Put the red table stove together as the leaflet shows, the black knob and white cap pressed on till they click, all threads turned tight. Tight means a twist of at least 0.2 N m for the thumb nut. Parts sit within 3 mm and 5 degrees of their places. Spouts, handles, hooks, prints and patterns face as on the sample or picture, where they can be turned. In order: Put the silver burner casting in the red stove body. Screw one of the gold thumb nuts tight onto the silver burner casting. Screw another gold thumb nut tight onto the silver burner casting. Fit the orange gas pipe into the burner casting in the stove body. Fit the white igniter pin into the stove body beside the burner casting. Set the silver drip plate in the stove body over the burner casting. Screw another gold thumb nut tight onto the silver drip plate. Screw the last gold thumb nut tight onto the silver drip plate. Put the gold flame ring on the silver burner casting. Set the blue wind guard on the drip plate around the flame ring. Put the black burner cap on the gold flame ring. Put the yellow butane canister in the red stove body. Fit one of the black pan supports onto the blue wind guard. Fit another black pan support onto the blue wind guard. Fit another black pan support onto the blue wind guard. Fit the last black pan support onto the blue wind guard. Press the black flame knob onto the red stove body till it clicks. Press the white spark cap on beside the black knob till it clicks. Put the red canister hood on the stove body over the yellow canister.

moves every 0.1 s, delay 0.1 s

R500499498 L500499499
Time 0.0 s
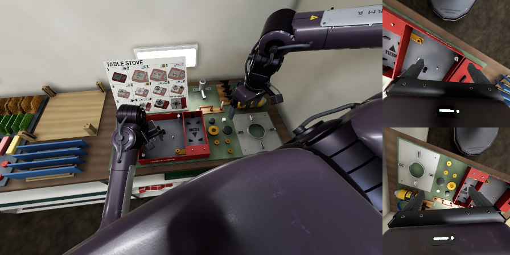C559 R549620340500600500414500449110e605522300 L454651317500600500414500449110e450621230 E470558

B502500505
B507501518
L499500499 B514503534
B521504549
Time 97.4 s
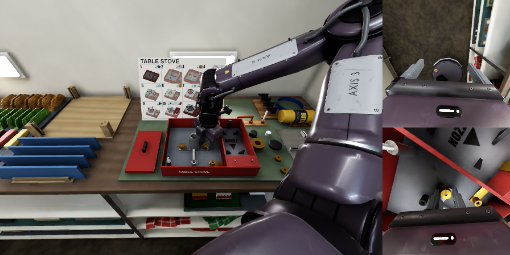C543 R515627354500600500566500425031e570516322 L365598223500600500516500599110e406507163 E464543

R501500499500521500500
R501500499499544500500
R501500499499553500500
R501500499500555500500
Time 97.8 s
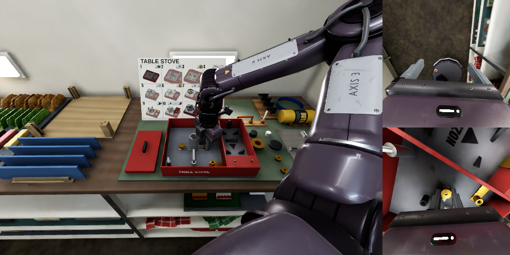C543 R515627354500600500547500412024e571517323 L365598223500600500516500599110e406507163 E464543

R501500499500555500500
R501500499500555501500
R501499499500555501500
R501499499499551501510
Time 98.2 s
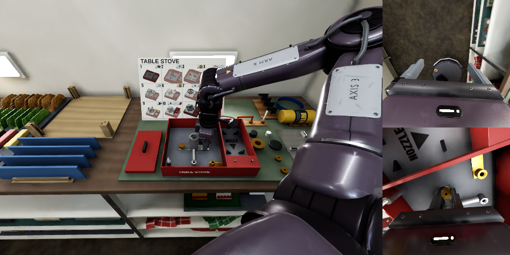C543 R515627354500600501476501403024e575522324 L365598223500600500516500599110e406507163 E464543

R501499499499531500507
R501499499500509500500
hold
hold
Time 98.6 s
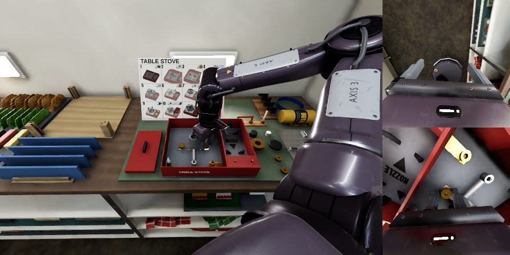C543 R515627354500600500426500432034e576524324 L365598223500600500516500599110e406507163 E464543

hold
hold
hold
R501500499500477500500
R501500499500455500500
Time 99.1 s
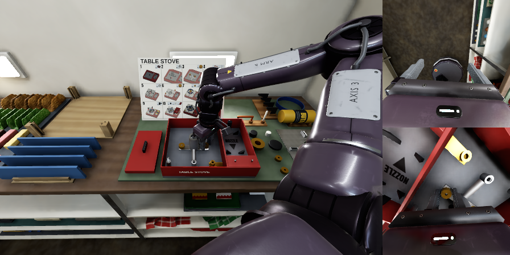C543 R515627354500600500427500432031e576524324 L365598223500600500516500599110e406507163 E464543

R500499500500447500500
R500499500501446500500
R501499499501446500500
R501499499500447500500
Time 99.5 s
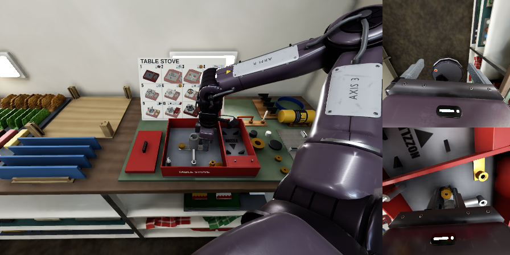C543 R515627354500600500493500400031e573520324 L365598223500600500516500599110e406507163 E464543

R501499500500447500500
R501500500500450500489
R501499499500468500500
R500499499501491500500
